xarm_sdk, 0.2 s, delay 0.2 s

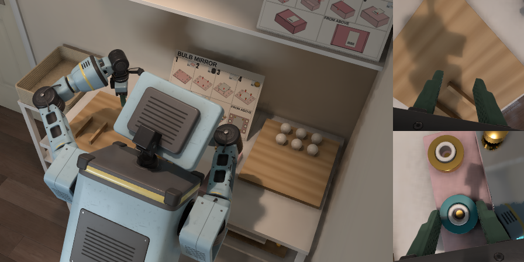R 478 116 42, 43 -3 -90, -3 -100 2, 49. L 525 337 173, 1 0 -100, -87 -49 -1, 43. Base. Camera -596 -493 1470, 62 27 -74, 42 -91 2
right.set_servo_cartesian([477.9, 115.8, 42.5, 179.0, -25.4, -1.5])
right.set_gripper_position(381)
left.set_servo_cartesian([524.7, 336.8, 173.5, -179.6, -0.1, -60.3])
left.set_gripper_position(329)
base.move(0.0, 0.0, 0.0)

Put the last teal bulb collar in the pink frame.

right.set_servo_cartesian([477.9, 115.8, 40.2, 179.1, -25.5, -1.1])
right.set_gripper_position(489)
left.set_servo_cartesian([524.5, 337.0, 173.2, -179.6, -0.1, -60.3])
base.move(0.0, 0.1, 0.0)
